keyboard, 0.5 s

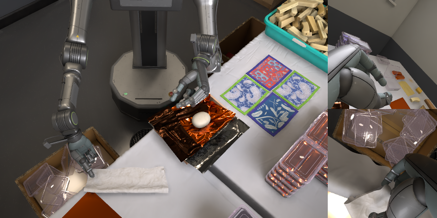R -268 1083 395, 54 44 -72, -28 90 34, 38, tips 18 17 148, 17 95 149, 8 51 88, -12 48 78, -26 46 71. L 63 777 541, -76 34 -56, -58 5 81, 5, tips 18 -39 148, 18 -73 149, 8 -52 88, -12 -48 78, -26 -46 71. Camera 1842, 2 84 55, 100 -2 0

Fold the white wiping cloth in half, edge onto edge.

R> a1 r5 w1 k2 q1 l3 x1
